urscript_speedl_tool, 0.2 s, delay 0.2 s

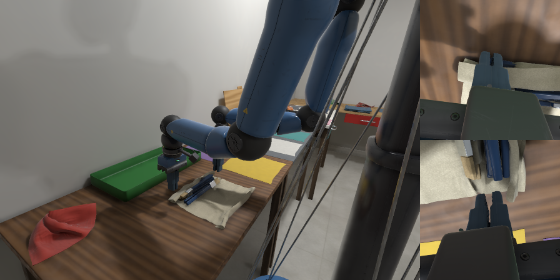R 50 401 832, 0 100 1, -84 0 54, 7. L -117 416 699, 0 100 0, 61 0 79, 3. Base. Camera 456, 1 32 95, 100 -4 0

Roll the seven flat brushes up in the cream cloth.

speedl(in_tool([0.000, 0.004, 0.058, -0.01, -0.02, -0.02]), a=5) # right
rq_move(238) # right
speedl(in_tool([0.000, 0.000, 0.000, 0.00, 0.00, 0.00]), a=5) # left
rq_move(238) # left
set_base([0.000, 0.000, 0.00])
